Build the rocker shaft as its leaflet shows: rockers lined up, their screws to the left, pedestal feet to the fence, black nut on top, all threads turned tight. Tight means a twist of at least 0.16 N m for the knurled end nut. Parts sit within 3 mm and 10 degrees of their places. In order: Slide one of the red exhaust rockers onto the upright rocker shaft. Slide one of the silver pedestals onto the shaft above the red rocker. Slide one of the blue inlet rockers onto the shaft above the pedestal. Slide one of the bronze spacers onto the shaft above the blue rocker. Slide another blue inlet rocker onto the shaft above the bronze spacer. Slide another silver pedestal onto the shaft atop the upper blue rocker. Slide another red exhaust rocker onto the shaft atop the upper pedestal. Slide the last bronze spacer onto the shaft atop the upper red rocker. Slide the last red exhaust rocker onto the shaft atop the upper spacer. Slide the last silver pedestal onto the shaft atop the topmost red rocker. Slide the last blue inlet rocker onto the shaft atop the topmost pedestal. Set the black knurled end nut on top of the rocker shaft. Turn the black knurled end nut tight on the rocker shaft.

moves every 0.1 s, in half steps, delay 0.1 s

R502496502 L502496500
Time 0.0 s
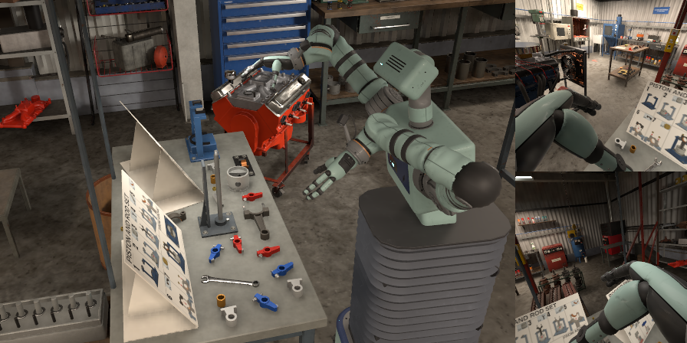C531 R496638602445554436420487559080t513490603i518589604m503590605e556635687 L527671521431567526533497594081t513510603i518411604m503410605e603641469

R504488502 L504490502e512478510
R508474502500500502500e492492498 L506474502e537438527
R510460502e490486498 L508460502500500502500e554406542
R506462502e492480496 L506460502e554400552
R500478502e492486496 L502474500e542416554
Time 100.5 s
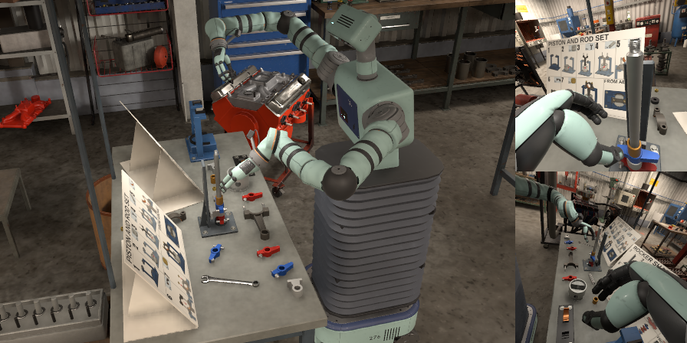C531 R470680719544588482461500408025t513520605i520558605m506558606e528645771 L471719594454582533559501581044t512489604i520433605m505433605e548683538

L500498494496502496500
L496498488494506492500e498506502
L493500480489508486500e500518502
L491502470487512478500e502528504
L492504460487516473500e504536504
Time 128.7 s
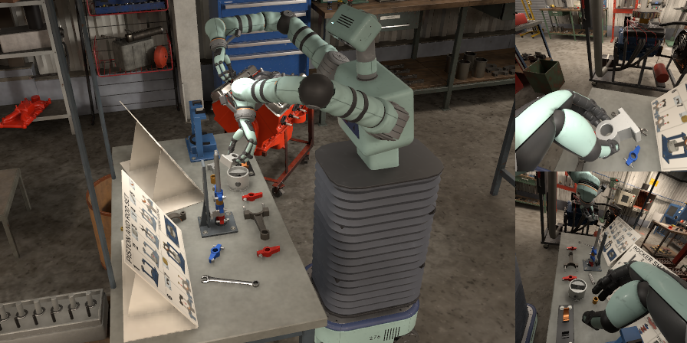C531 R470680720544588482461500408025t513520605i520558605m506558606e528645771 L477689586445576465431482570023t512480604i520445605m505444606e534632570

L487484523492534490500t503481494e501490514
L487482523494534490500
L487484523494534490500
L487486521496532488500
L487484519496530488500
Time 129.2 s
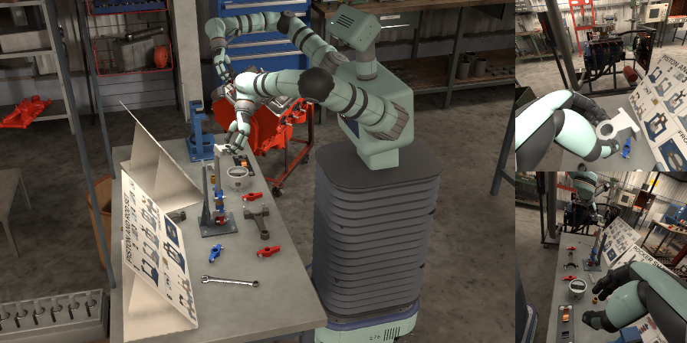C531 R470680720543588482461500408025t513520605i520558605m506558606e528645771 L472686593443579478456494590023t512480604i520445605m505444606e535629574

L489486518498528490500
L493490514500522492500
L494490510500516494500
L498492504500510498500
hold
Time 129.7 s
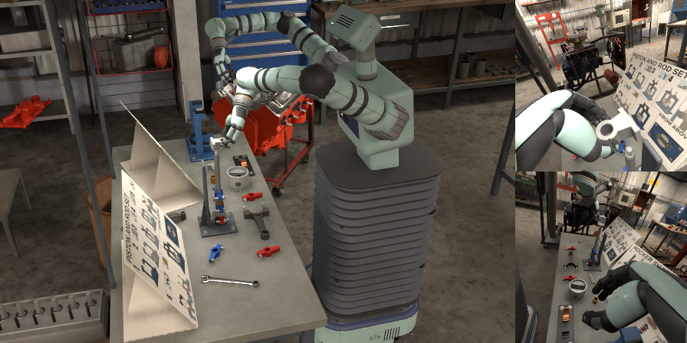C531 R470680720544588482461500408025t513520605i520558605m506558606e528645771 L469683598448584489478500598023t513480604i520445605m505444606e535627575

L504498498500500500500
hold
hold
L498498500
L494500500500500498500
L494500502502500496500
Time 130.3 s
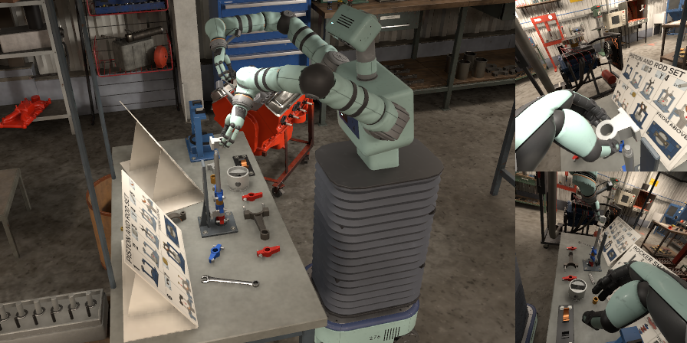C531 R471680720543588482461500408025t513520605i520558605m506558606e528645771 L468683599448584489480500598023t513480604i520445605m505444606e535628575

L494500502
L492500500500502498500
L494502500500502498500
L494502502502500498500
L492500502502500498500
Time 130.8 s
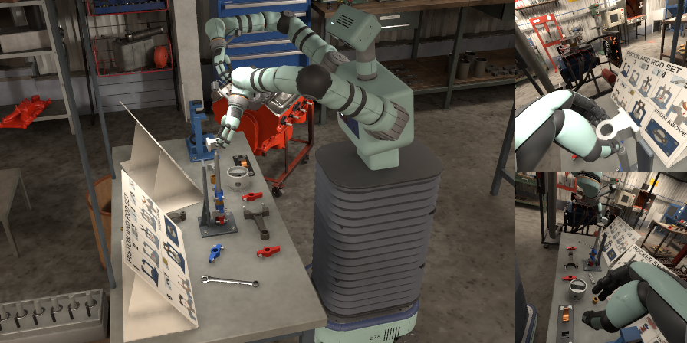C531 R470680720543588482461500408025t513520605i520558605m506558606e528645771 L466685600450586490480500598023t513480604i520445605m505444606e533629577

L492500502500500496500
L494500502500502496500
L496502502
L500504500
L502506498
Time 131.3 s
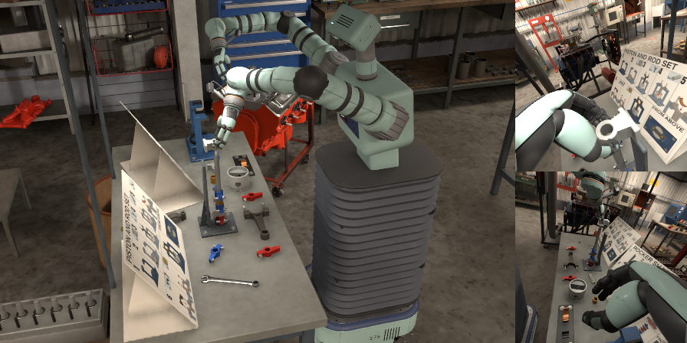C531 R470680720543588482461500408025t513520605i520558605m506558606e528645771 L463686601453588491481500598023t513480604i520445605m505444606e532630579

L504508498
L504508498
L502508498
L502508498
L504508498
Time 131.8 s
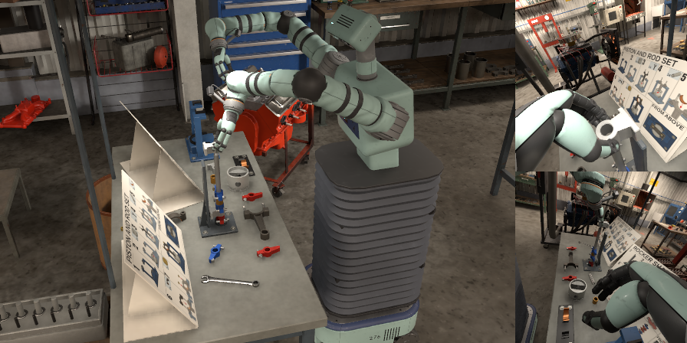C531 R470680720543588482461500408025t513520605i520558605m506558606e528645771 L463689601453588491481500598023t513480604i520445605m505444606e531632579

L504508498
L504508498
L504508498
L502506498
L502506500
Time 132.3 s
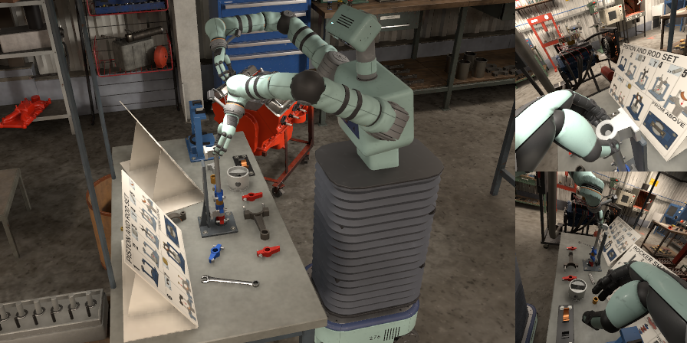C531 R470680720543588482461500408025t513520605i520558605m506558606e528645771 L463692601453588491481500598023t513480604i520445605m505444606e530633578

L504508500
L504508498
L502508498
L502508498
L504508498
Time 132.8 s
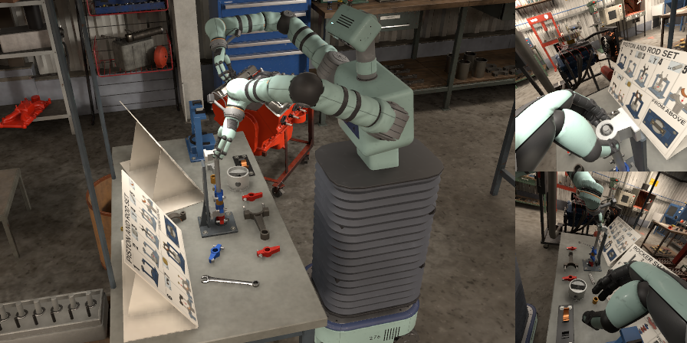C531 R470680720543588482461500408025t513520605i520558605m506558606e528645771 L463695601453588491481500598023t513480604i520445605m505444606e529635578

L504508498
L504508498
L504508498
L502508498
L502506498
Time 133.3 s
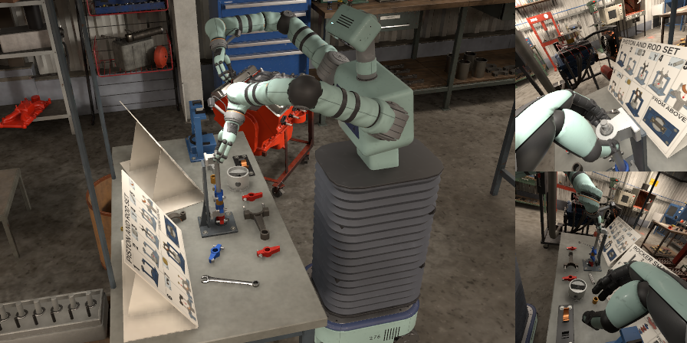C531 R470680720543588482461500408025t513520605i520558605m506558606e528645771 L463698601453588491481500598023t513480604i520445605m505444606e528637578

hold
hold
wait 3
L504498496
hold
Lt501481495
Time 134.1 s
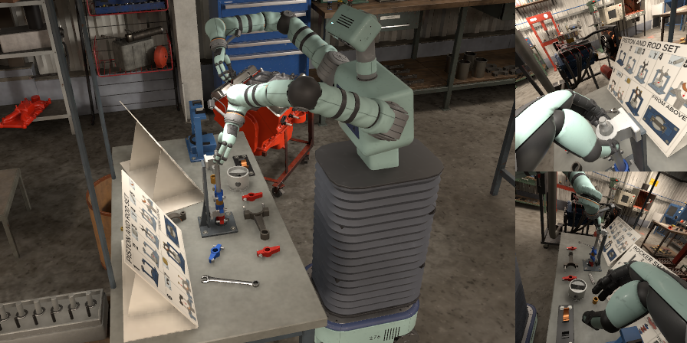C531 R470680720543588482461500408025t513520605i520558605m506558606e528645771 L463699601453588491481500598023t513480604i520445605m505445606e528637578

L504496496
hold
L504502496
L504520498
L504540498
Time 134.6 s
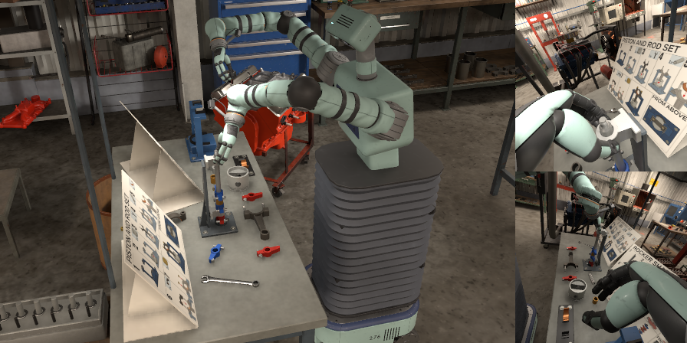C531 R470680720543588482461500408025t513520605i520558605m506558606e528645771 L463700600453588491481500598023t512481605i520446605m505445606e528638578

L502560496
L502574496e476554499
L504572498e480558497
L504562498e482550503
L504546496e488532506
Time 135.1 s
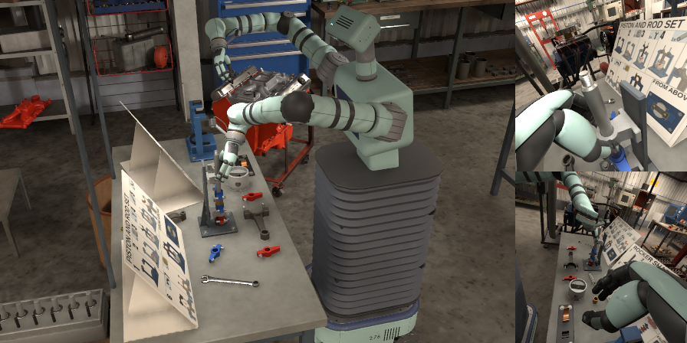C531 R470681720544588482461500408025t513520605i520558605m506558606e528645771 L463717600453588491481500598023t512481605i520446605m505445606e523649577

L504536498t501487497i499505498m500505498e490530504
Lt500497500i500501500m500501500e496516500
L504502496t500501500i500499500m500499500
Lt500501500i500499500m500499500
Lt500501500i500498500m500498500
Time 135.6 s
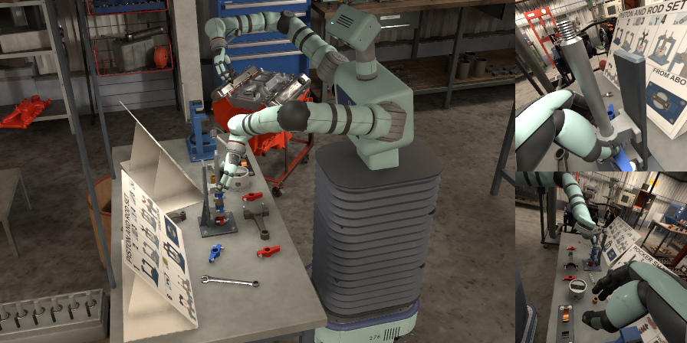C531 R470680720543588482461500408025t513520605i520558605m506558606e528645771 L463725600453588491481500598025t512483605i520445605m505444606e521654578

Lt500501500i500497500m500497500
Lt500505500i500492500m500492500
Lt501506499i500492500
Lt501504499
L502496500t501499500
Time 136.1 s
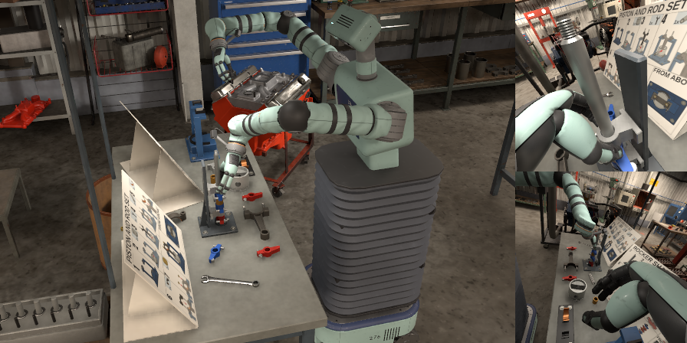C531 R470680719543588482461500408025t513520605i520558605m506558606e528645771 L463725600453588491481500598039t512488605i520437605m505437606e521654578

hold
hold
hold
L508476498
L516454497
L532440491
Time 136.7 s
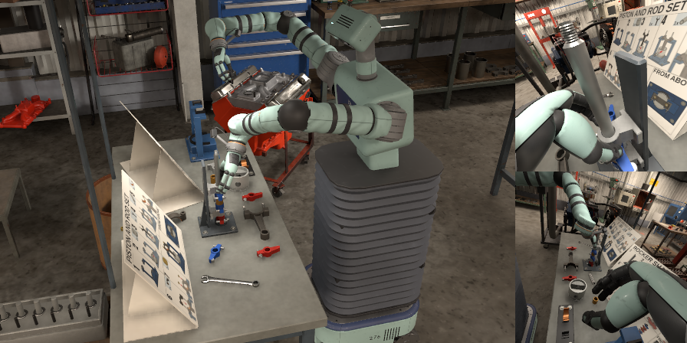C531 R470680720544588482461500408025t513520605i520558605m506558606e528645771 L463723600453588491481500598038t513486605i520435605m505436606e522653577

L547432478
L555434462
L556440448500498498500
L556448438
L553452434
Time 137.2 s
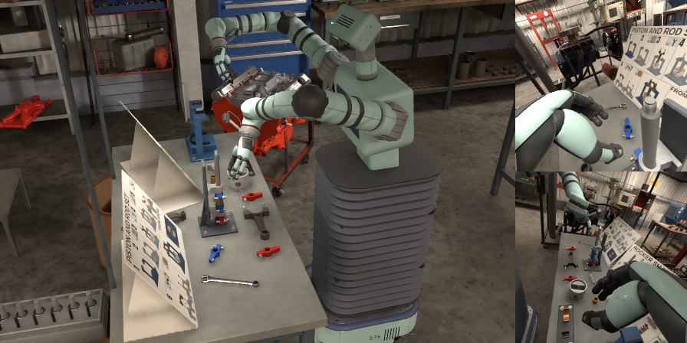C531 R471680720544588482461500408025t513520605i520558605m506558606e528645771 L475707593453588491481500598038t513486605i520435605m505436606e532638567

L553452432
L555454432
L555454432
L555454432
L555454430
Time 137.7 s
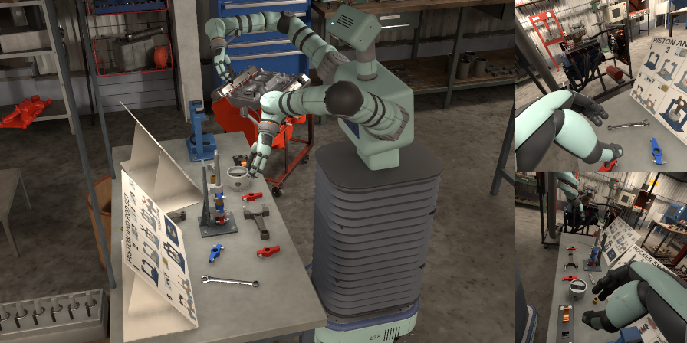C531 R471680720544588482461500408025t513520605i520558605m506558606e528645771 L490694574453588491481500598038t513486605i520435605m505436606e552630550

L553456432
L548460438
L542464446
L534470459500500500500
L525478469
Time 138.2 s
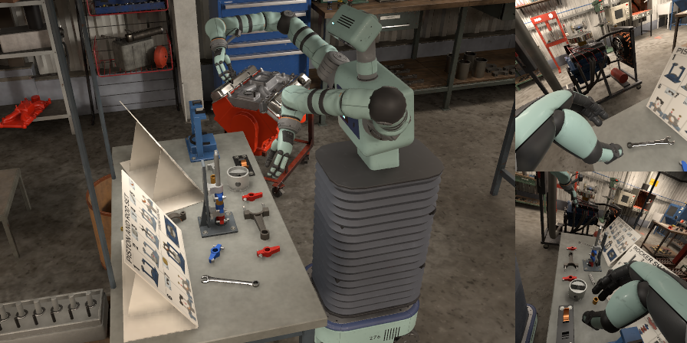C531 R471680719544588482461500408025t513520605i520558605m506558606e528645771 L503683557453588491481500598038t513486605i520435605m505436606e575630538

L513488483
hold
hold
L502496500
hold
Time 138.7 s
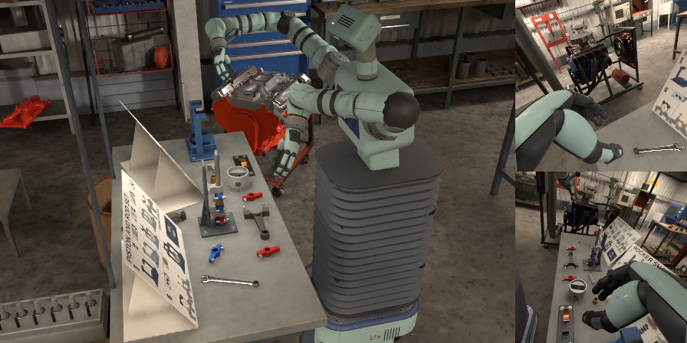C531 R470680719544588482461500408025t513520605i520558605m506558606e528645771 L506681553453588491481499598038t513486605i520435605m505436606e580631536

B500503500
B500512500
B500523500
B500535500
B500545500
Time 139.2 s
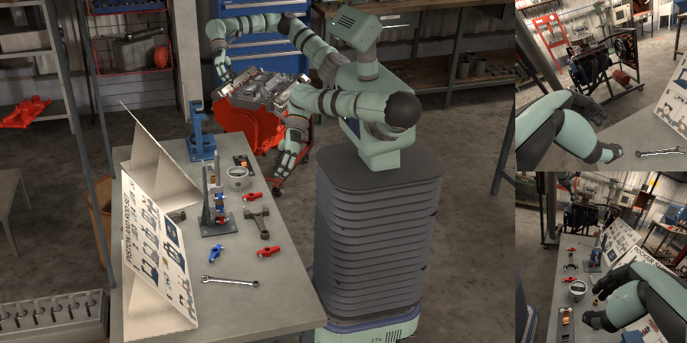C531 R471681716544588481461500408025t513520605i520558605m506558606e529645766 L507680550453588491481500598038t513486605i520435605m505436606e582632531

B500553500
B500559500
B500562499
B500562499
B500561500
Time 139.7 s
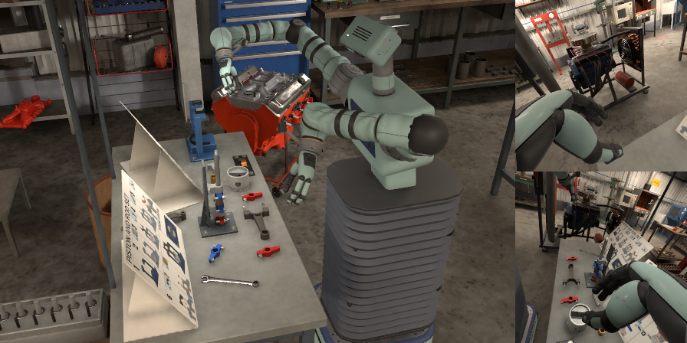C531 R478680685543588482461500408025t513520605i520558605m506558606e535645737 L514681519453588491481499598038t513486605i520435605m505436606e588631501

B500556500
B499549500
B499539500
B500528500
B500517500
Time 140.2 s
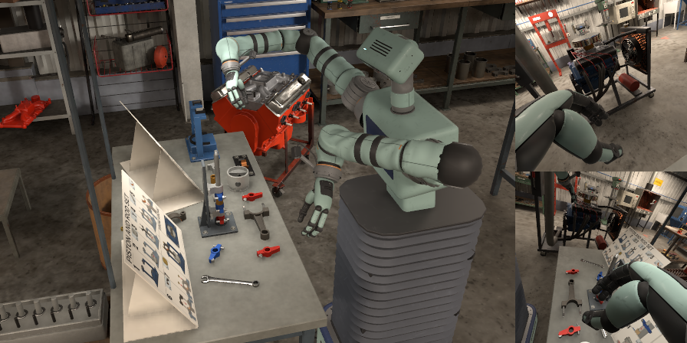C531 R484680655543588482461501408025t513520605i520558605m506558606e542645709 L520681489453588492481499598038t513486605i520435605m505436606e594631473

hold
hold
hold
hold
hold
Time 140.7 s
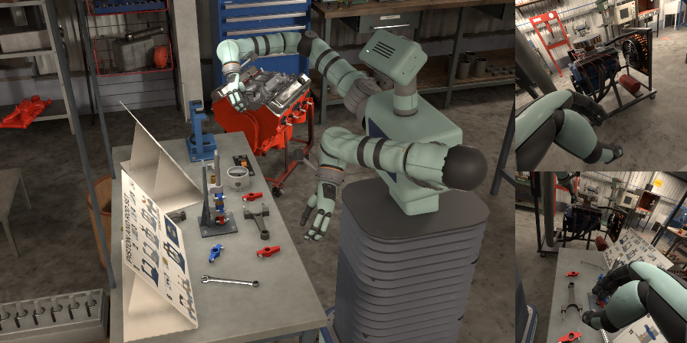C531 R485681653544588481461500408025t513520605i520558605m506558606e543645704 L520680487453588491481500598038t513486605i520435605m505436606e595631469

hold
R502500496502496502500
R502512490508486504500
R501528478516472509500
R501546466523454515500
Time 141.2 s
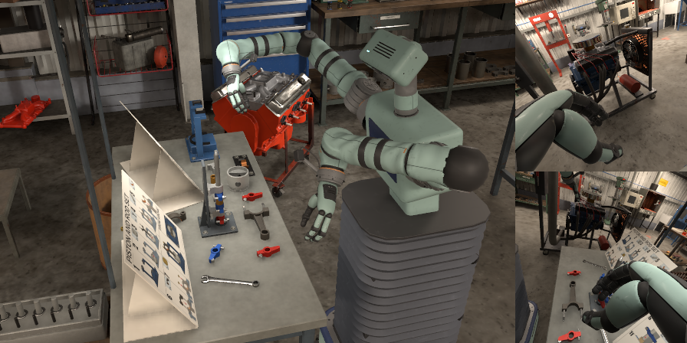C531 R485682652543589486466502406025t513520605i520558605m506558606e541645703 L521680486453588491481500598038t513486605i520435605m505436606e595631469

R502560454529436519500
R502570446535418521500
R502576440537400519500
R501580434537384517500e424510395
R501584426534372511500e429520383
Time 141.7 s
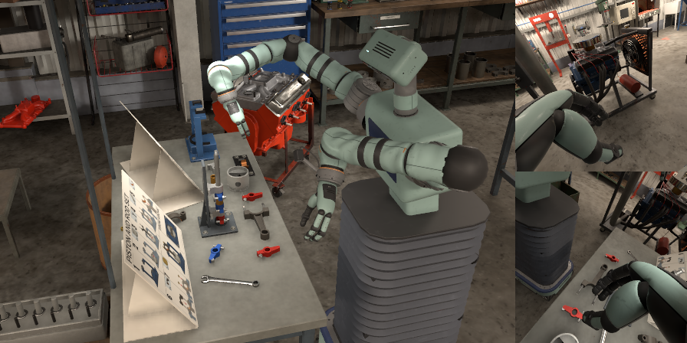C531 R484700641519592536530529409025t513520605i520558605m506558606e525643686 L520681486453588491481500598038t513486605i520435605m505436606e595631469

R503582416534364505500e437526368
R508580404534356497500e450534356
R518578391534354489500e464542347
R527574383535356483500e480554351
R541570378535362479500e496560360
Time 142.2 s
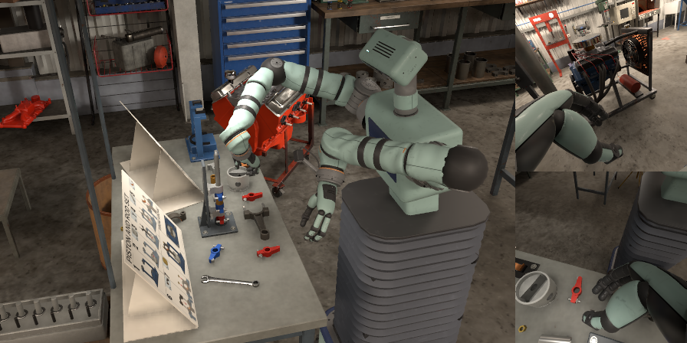C531 R483724616454577545589542518025t513520605i520558605m506558606e509651649 L521681486453588491481500598038t513486605i520435605m505436606e595631469

R555566376535372477500e513558369
R569562383533384479500e525554381
R578554393531396481500e534550397
R578546409527410485500e537546414
R573538427523426487500e533540435
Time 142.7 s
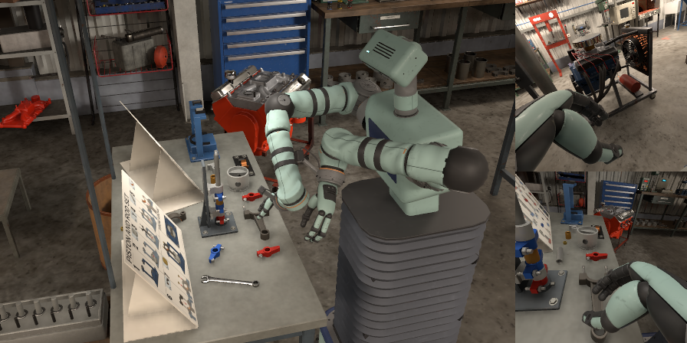C531 R498742581441581504515506599025t513520605i520558605m506558606e514666614 L521681486453588491481499598038t513486605i520435605m505436606e595631469

R562526445518444491500e528530453
R545516464512462494500e521520469
R523506483506480496500e511510484
R508500498
hold
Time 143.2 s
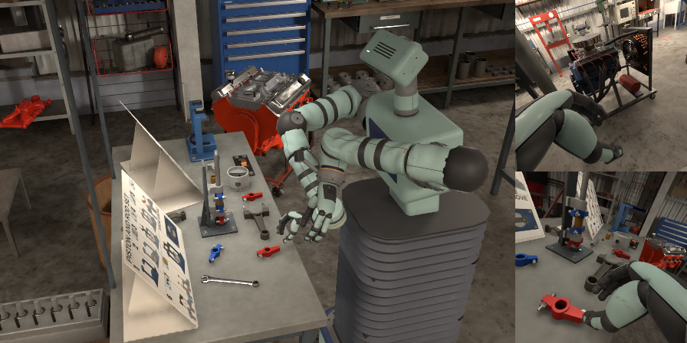C531 R513750566450586491468491594025t513520605i520558605m506558606e521673602 L521681486453588491481499598038t513486605i520435605m505436606e594631469

hold
hold
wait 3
R500498504
hold
hold
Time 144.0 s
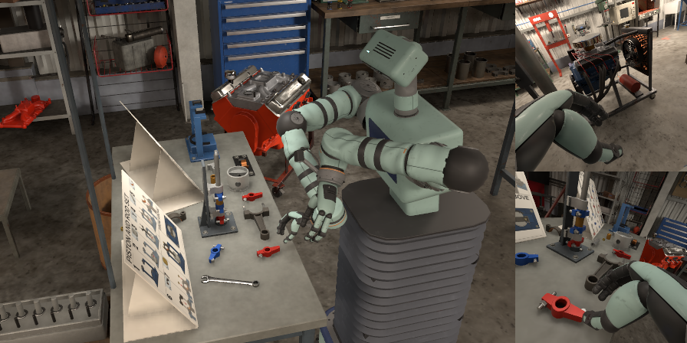C531 R513750567450586491468491594025t513520605i520558605m506558606e521673602 L521681486453588491481499598038t513486605i520435605m505436606e595631469

R492502500i500501500m500501499
R482510499500498502500t500497500i500503500m500503499
R476518497e504508496
R472524497498498500500t500498500e504514496
R480528497
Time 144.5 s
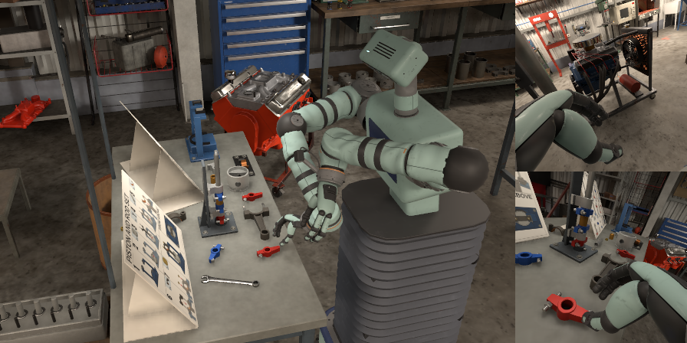C531 R509753566449586491467491594029t513518605i520560605m506560605e521675601 L521681486453588491481499598038t513486605i520435605m505436606e595631469

R490530498
R496526502
R500518502
R502508502
hold
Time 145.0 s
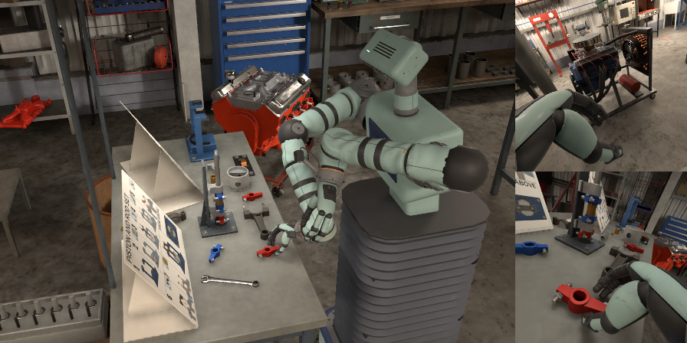C531 R505761565449586490467491594030t513518605i520561605m506561605e522681601 L521681486453588491481499598038t513486605i520435605m505436606e594631469

hold
Rt500504500i500498500m500498500
Rt500506500i500495500m500496500
hold
Rt500505500i500495500m500496500
Rt500504500i500495500m500496500
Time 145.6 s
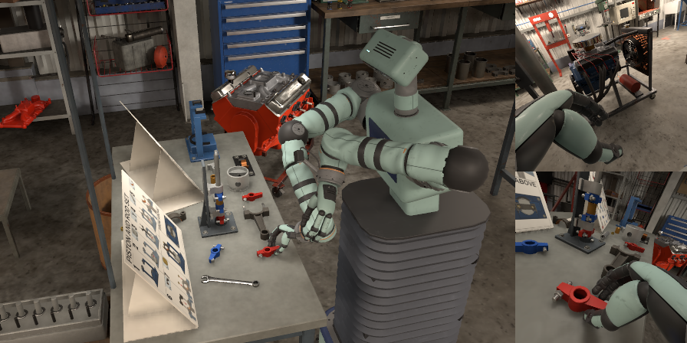C531 R505761565449586490467492594021t513523605i520557605m506558605e522681601 L521681486453588491481499598038t513486605i520435605m505436606e594631469

Rt500504500i500495500m500496500
Rt500504500i500495500m500496500
Rt500505500i500495500m500496500
Rt500499500i499500500m500496500
Rt500502499i500498499m499500500
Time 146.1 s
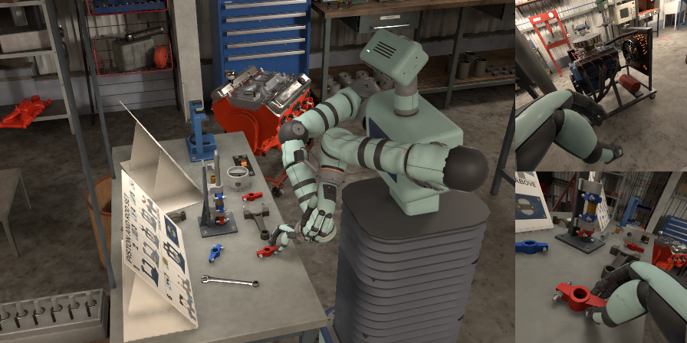C531 R505761565449586490467492594013t513526605i520552606m506553605e522681601 L521681486453588491481499598038t513486605i520435605m505436606e594631469

Rt501510497i499495498m500497499
Rt502519493i499491497m499495497
R502494502t502523491i498488496m500491496
R502476502
R498454502500498502500
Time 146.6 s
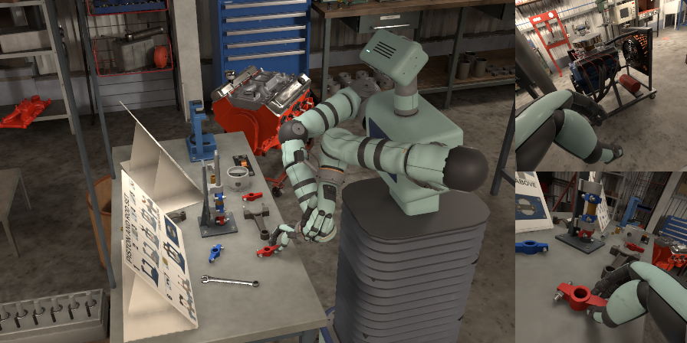C531 R505760565449586490467492594010t512529604i520551605m505551605e522681601 L521681486453588491481499598038t513486605i520435605m505436606e594631469

R484438503500488502500t503520492
R468428503500478500500
R458424504500472500500
R452424504500468500500
R450426506500466500500e486430547
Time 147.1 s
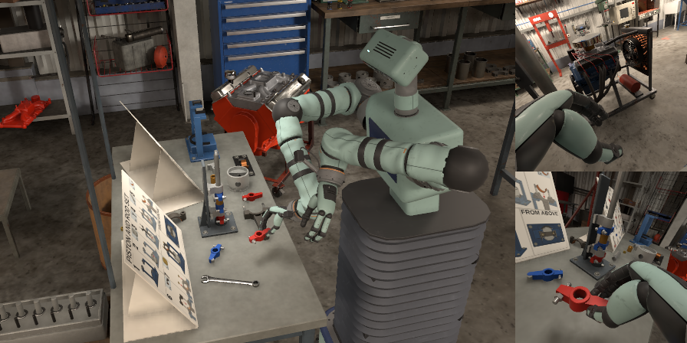C531 R498742565452585480450492586010t512529604i520551605m506551605e518665607 L521681486453588491481499598038t513486605i520435605m505436606e594631469

R450428506500468500500e496424542
R450426506500468500500e496432550
R450426508500466500500e494444562
R450426512500466502500e495450570
R453426516500468502500e493464576
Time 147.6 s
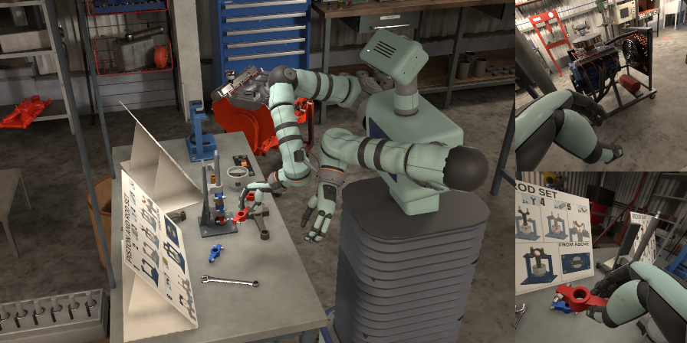C531 R483722566461586466425491566010t512529604i520551605m506551605e516645622 L521680486453588491481499598038t513486605i520435605m505436606e595631469

R455426518500468500500t504520492e495470582
R455422520498466500500e501470584
R459424524498466500500
R461424532500466500500
R464428539500466500500
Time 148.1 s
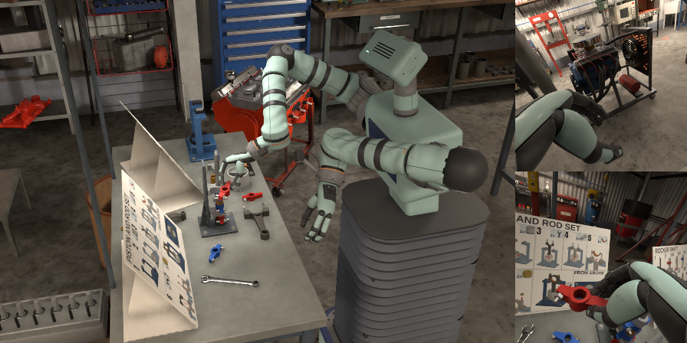C531 R471702570474586456408491538010t512529604i520551605m506551605e516636645 L521681486453588491481499598038t513486605i520435605m505436606e595631469

R466432547498466500500
R470440559498466500500
R473450569498466500500
R477462579498468500500
R483474583500468500500
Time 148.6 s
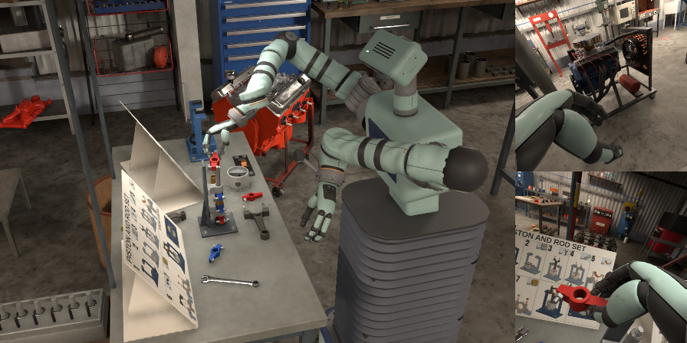C531 R463686586490585449401491506010t512528604i520551605m506551605e521634670 L521681486453588491481499598038t513486605i520435605m505436606e595631469

R487484577500470500500
R491490566500474500500t505520492
R494496552500478500500
R498498538500484500500
R499498520500492500500
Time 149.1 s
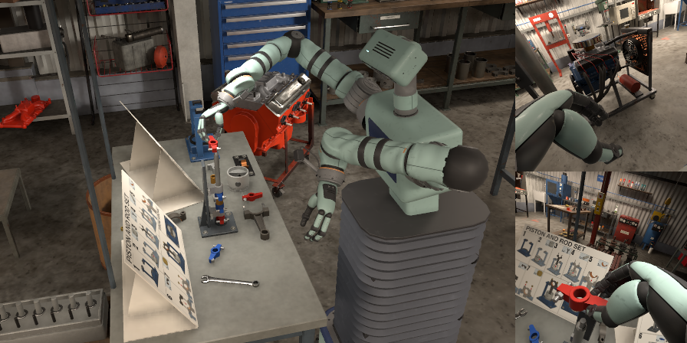C531 R460684604502585448402491482010t513528604i520551605m506551604e528639688 L521681486453588491481499598038t513486605i520435605m505436606e595631469

hold
hold
hold
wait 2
R504498500
hold
